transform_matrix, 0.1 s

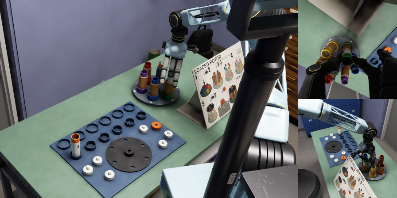R 881 -42 1037, 0 1 -100, -89 45 0, 27, tips 0 -28 176, 30 95 176, 0 23 178, -30 106 172. Camera -465 525 2007, 74 -26 -62, -25 -96 10
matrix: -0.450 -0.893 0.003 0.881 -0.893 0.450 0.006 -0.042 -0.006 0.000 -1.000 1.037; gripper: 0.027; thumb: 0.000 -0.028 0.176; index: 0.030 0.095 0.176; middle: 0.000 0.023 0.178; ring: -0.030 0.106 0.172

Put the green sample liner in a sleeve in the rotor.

matrix: -0.449 -0.893 0.011 0.881 -0.893 0.449 0.005 -0.042 -0.009 -0.008 -1.000 1.009; gripper: 0.013; thumb: 0.000 -0.014 0.172; middle: 0.000 0.003 0.170; ring: -0.030 0.108 0.170
